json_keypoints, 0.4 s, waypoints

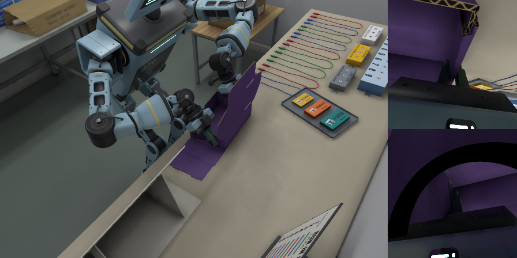R 583 -204 36, 69 -1 -72, 0 100 0, 2. L 558 20 43, 49 -1 -87, 1 100 0, 14. Base. Camera 1027 -837 913, -46 52 -72, 80 60 -7
{"right": {"points": [499.8, -203.5, 122.6, 583.1, -215.3, 36.3, 583.2, -193.0, 36.2]}, "left": {"points": [499.4, 21.3, 147.5, 558.0, 37.5, 42.6, 557.7, 3.3, 42.8]}, "base": [0.0, 0.0, 0.000]}

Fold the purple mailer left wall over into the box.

{"right": {"points": [500.6, -203.0, 122.7, 583.9, -213.4, 36.3, 583.9, -193.4, 36.2]}, "left": {"points": [504.0, 23.5, 140.1, 561.8, 39.2, 34.8, 561.6, 5.9, 35.0]}, "base": [0.2, 0.0, 0.000]}
